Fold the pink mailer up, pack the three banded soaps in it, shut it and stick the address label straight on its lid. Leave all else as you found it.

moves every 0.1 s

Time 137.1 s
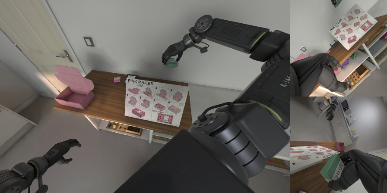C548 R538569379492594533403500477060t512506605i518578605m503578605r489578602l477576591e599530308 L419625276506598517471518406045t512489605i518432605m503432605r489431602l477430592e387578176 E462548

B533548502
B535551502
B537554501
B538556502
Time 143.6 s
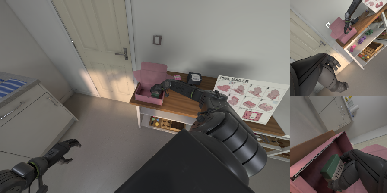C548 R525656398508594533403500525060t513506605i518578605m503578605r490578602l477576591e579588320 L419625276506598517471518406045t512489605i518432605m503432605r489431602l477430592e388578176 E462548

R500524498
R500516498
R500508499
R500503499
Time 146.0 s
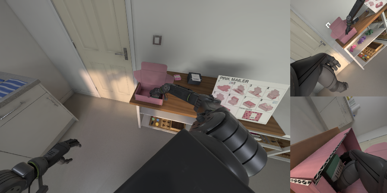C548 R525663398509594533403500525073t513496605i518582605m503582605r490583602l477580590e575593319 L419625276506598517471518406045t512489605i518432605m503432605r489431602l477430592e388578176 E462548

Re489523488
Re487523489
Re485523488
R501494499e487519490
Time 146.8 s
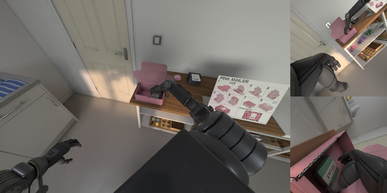C548 R525653398509594533403500525073t513496605i518582605m503582605r490583602l477580590e573602313 L419626276506598517471518406045t512489605i518432605m503432605r489431602l477430592e388578176 E462548

R499439489499501503500
R497446476499503507500
R495461459499505513500
R493477445499506518500
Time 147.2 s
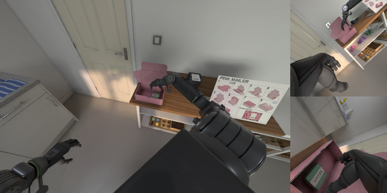C548 R524634391503594533404493528073t513496605i518582605m503582605r490583602l477580590e583597309 L419626276506598517471518406045t512489605i518432605m503432605r489431602l477430592e388578176 E462548

R492490437498507521500e524520444
R492496435498508521500e516526436
R493499434498508521500
R493500434498508521500
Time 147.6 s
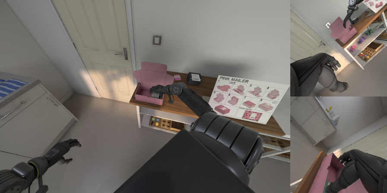C548 R520631372485593533411473536073t513496605i518582605m503582605r490583602l477580590e590605287 L419625276506598517471518406045t512489605i518432605m503432605r489431602l477430592e388578176 E462548

R492500434498508522500
R492500434498508522500
R492501434498508522500
R493500442498507519500
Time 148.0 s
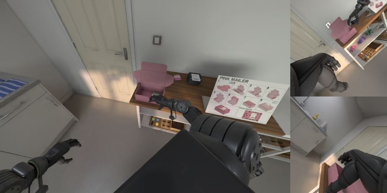C548 R517631349464587534425452545073t513496605i518582605m503582605r490583602l477580590e589610259 L419625276506598517471518406045t512489605i518432605m503432605r489431602l477430592e388578176 E462548

R496500463499505512500
R498500484499502506500
R500501496
hold
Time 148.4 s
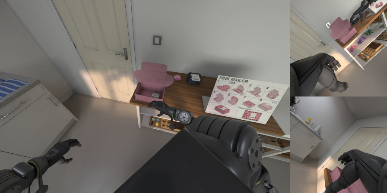C548 R515631338455582535435443550073t513496605i518582605m503582605r490583602l477580590e588609249 L419625276506598517471518406045t512489605i518432605m503432605r489431602l477430592e388578177 E462548

hold
L489488502503493500500t500505500i500496500m500495500r500496500l500495500
L478477504506487500500t500510500i500490500m500489500r500490500l500491498
L470469506508482501500t500515500i500485500m500485500r500487500l500488496
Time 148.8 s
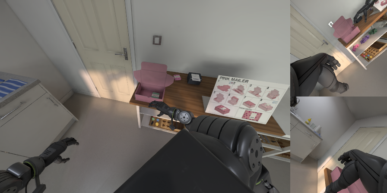C548 R515631337454582535435443550073t513496605i518582605m503582605r490583602l477580590e589608248 L417623277505598519475519405050t512492605i518429605m503429605r489429602l477426592e388576175 E462548

L468467506509481501500t500517498i500486499m500483500r500483500l500488495
L468467507509480501500l500491496
L468467507509480500500i500495499
L468467508509480500500
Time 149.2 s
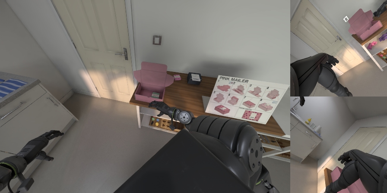C548 R515631337454582535435443550073t513496605i518582605m503582605r490583602l477580590e589608249 L404610280498595530501530405081t512510603i518413604m503411605r489410602l477412586e388572172 E462548

L468467508509481501500
L468467507508481501500
L470469507508482501500
L479479505506487501500
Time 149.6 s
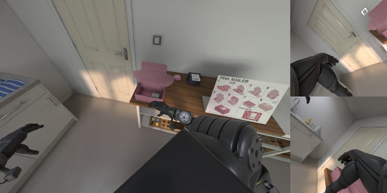C548 R515631337454582535435443550073t513496605i518582605m503582605r490583602l477580590e589608249 L392599283490592538523540411081t512511603i518411604m503410605r489410602l477412586e388571172 E462548

L490489502
hold
hold
hold
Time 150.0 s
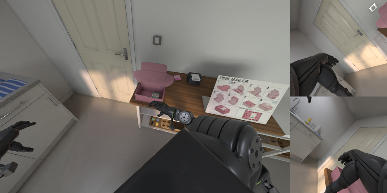C548 R515631337454582535435443550073t513496605i518582605m503582605r490583602l477580590e589608249 L389596284487591540527542414081t512511603i518411604m503410605r489410602l477412586e388571172 E462548

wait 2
L501500501
L501501501
hold
L501500500
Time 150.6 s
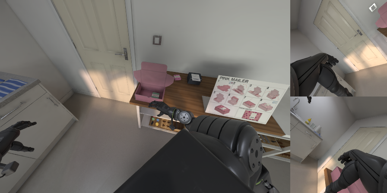C548 R515631337454582535435443550073t513496605i518582605m503582605r490583602l477580590e589608249 L389596284487591540527542414081t512511603i518411604m503410605r489410602l477412586e388572172 E462548

hold
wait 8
B500500498
B500499494
B501498489
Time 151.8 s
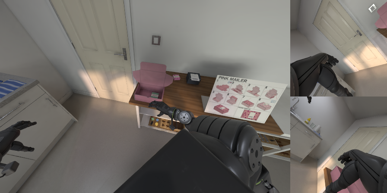C548 R515631337454582535435443550073t513496605i518582605m503582605r490583602l477580590e589608249 L389596284487591540527542414081t512511603i518411604m503410605r489410602l477412586e388572173 E462548

L501499500 B502497483
B502497477
B502496471
B503495465
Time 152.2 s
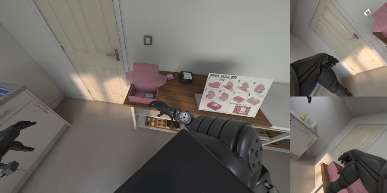C548 R515631337454582535435443550073t513496605i518582605m503582605r490583602l477580590e588608249 L389596284487591540527542414081t512511603i518411604m503410605r489410602l477412586e388572170 E462548

B503494460
B503493456
B504492451
B504492446
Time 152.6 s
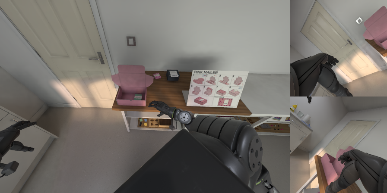C548 R515631337454582535435443550073t513496605i518582605m503582605r490583602l477580590e588608250 L389596284487591540527542414081t512511603i518411604m503410605r489410602l477412586e388572170 E462548

B504491441
B505491437
B505490434
B505489430
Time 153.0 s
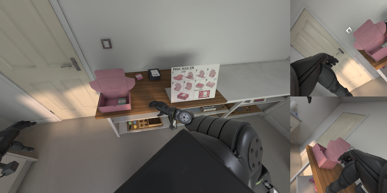C548 R515631337454582535435443550073t513496605i518582605m503582605r490583602l477580590e588608250 L389596284487591540527542414081t512511603i518411604m503410605r489410602l477412586e389572169 E462548

B505489427
B505489424
B506488422
B506487420
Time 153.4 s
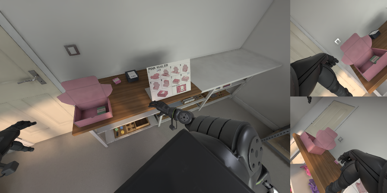C548 R515631337454582535435443550073t513496605i518582605m503582605r490583602l477580590e589608249 L389596284487591540527542414081t512511603i518411604m503410605r489410602l477412586e388572173 E462548

B506487418
B506488417
B506488416
B506487416
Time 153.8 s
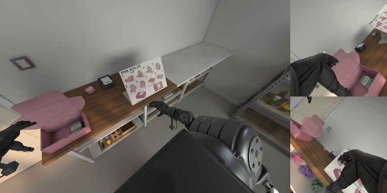C548 R515631337454582534435443550073t513496605i518582605m503582605r490583602l477580590e588608250 L389596284487591540527542414081t512511603i518411604m503410605r489410602l477412586e389572168 E462548

B506487416
B506487416
B506487417
B506487418
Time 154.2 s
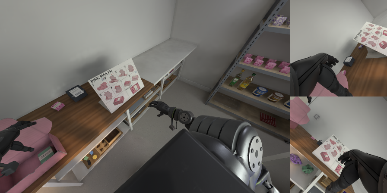C548 R515631337454582534435443550073t513496605i518582605m503582605r490583602l477580590e588608250 L389596284487591540527542414081t512511603i518411604m503410605r489410602l477412586e389572168 E462548

B505487419
B505488421
B505489424
B506489427
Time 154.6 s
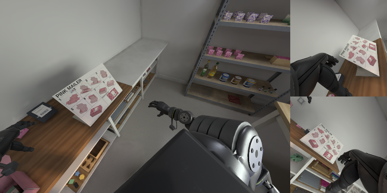C548 R515631337454582534435443550073t513496605i518582605m503582605r490583602l477580590e588608250 L389596284487591540527542414081t512511603i518411604m503410605r489410602l477412586e389572168 E462548

B505489430
B505490433
B505490437
B505491441
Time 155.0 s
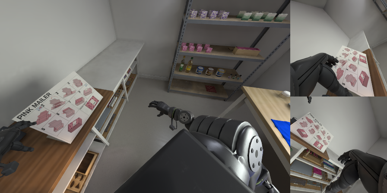C548 R515631337454582534435443550073t513496605i518582605m503582605r490583602l477580590e588608250 L389596284487591540527542414081t512511603i518411604m503410605r489410602l477412586e388572169 E462548

B504492445
B503493449
B503493454
B503494460
